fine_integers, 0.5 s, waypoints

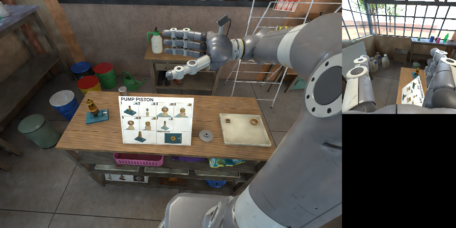R 461 191 1467, -13 99 -7, 99 13 0, 152, tips 0 -92 176, 30 90 178, 0 90 178, -30 90 178. Base. Head 4 50. Camera 19 162 1724, 64 4 -77, 7 -100 0
46106,19087,146680,-11574,-13239,-10797,15230,0,-9238,17604,3034,9014,17823,0,9014,17823,-3034,9014,17823,0,0,0,700,8737

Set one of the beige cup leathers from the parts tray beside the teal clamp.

45917,19104,146767,-11556,-13260,-10794,15230,0,-9233,17606,3034,9011,17824,0,9012,17824,-3034,9011,17824,4958,0,0,704,8735
